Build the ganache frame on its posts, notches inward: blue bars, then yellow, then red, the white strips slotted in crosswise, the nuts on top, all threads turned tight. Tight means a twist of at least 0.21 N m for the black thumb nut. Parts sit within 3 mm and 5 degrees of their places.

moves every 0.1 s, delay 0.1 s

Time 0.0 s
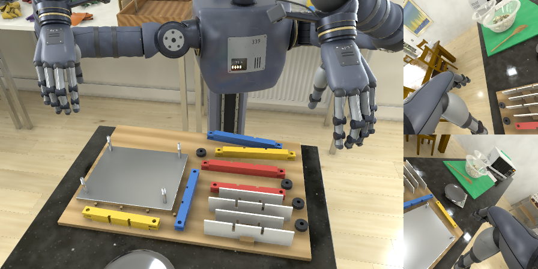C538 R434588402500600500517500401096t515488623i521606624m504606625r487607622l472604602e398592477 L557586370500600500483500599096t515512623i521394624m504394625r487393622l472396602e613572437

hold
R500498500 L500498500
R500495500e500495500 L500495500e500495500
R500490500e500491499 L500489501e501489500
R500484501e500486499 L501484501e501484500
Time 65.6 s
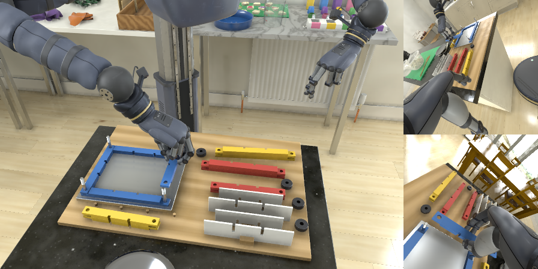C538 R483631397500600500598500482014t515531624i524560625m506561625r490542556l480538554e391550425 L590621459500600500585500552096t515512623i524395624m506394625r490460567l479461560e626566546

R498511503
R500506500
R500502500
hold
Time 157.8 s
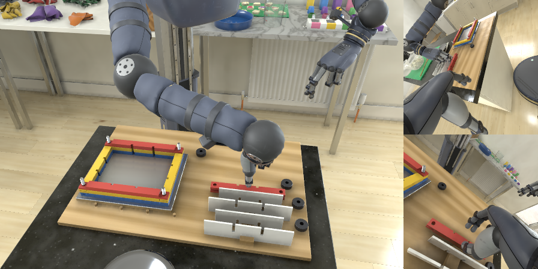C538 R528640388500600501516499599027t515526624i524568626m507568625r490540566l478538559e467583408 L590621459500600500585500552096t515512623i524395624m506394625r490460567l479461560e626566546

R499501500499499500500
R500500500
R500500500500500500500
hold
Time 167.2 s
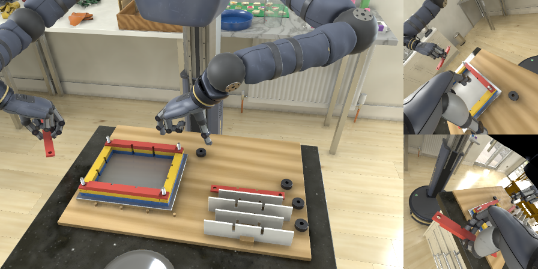C538 R400629418501600500592499540014t515532624i524561625m505561625r490542557l480538554e377581482 L491621405500600500591500458096t515512623i524395624m506394625r490460567l479461560e583566424

R524495492502513496500
R536495487502520493500
R548498483501527491500
R554501482501530490500
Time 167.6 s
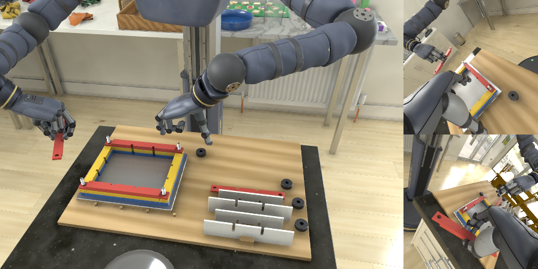C538 R415627412510600501599490514014t515532624i524561625m505561625r490542557l480538554e380586482 L491621405500600500591500458096t515512623i524395624m506394625r490460567l479461560e583566424

R548508485500527491500
R536513489499520493500
R521517493499512495500
R509516497499506498500
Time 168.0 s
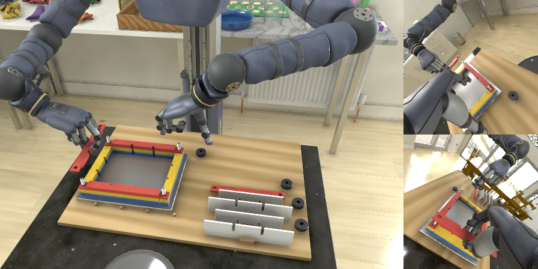C538 R431632407520598497597480484014t515532624i524561625m505561625r490542557l480538554e386595486 L491621406500600500591500458096t515512623i524395624m506394625r490460567l479461560e583566424

R502512499
R500506500
hold
R500501501
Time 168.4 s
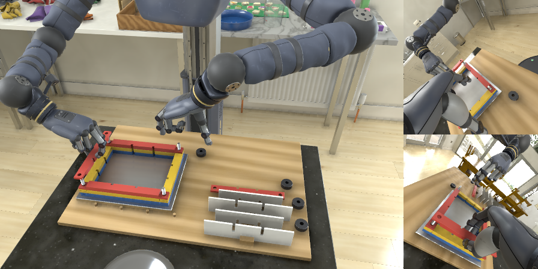C538 R432635407520598496596480482014t515532624i524561625m505561625r490542557l480538554e386596487 L491621405500600500591500458096t515512623i524395624m506394625r490460567l479461560e583566424

hold
R500500500
R500500500
R500501500501500500500
R501503501
R501504501501500501500
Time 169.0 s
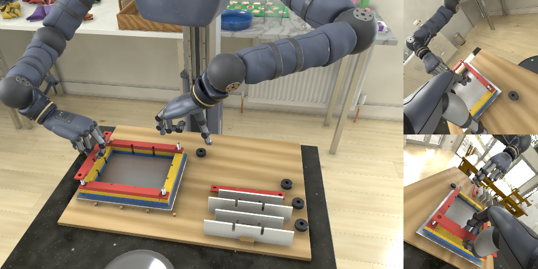C538 R432636407520598496596480482014t515532624i524561625m505561625r490542557l480538554e387596486 L491621405500600500591500458096t515512623i524395624m506394625r490460567l479461560e583566424

R500504501
R500503500
R500503500
R500502500
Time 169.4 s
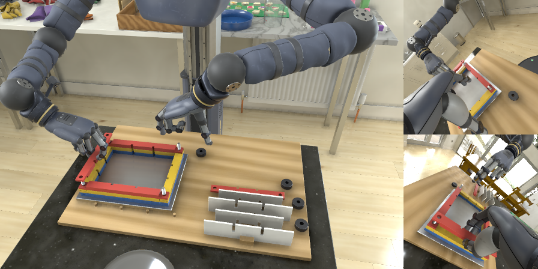C538 R432637407519598497596481482014t515532624i524561625m505561625r490542557l480538554e387597486 L491621405500600500591500458096t515512623i524395624m506394625r490460567l479461560e583566424

R500501500
hold
hold
R499503501
R499507501
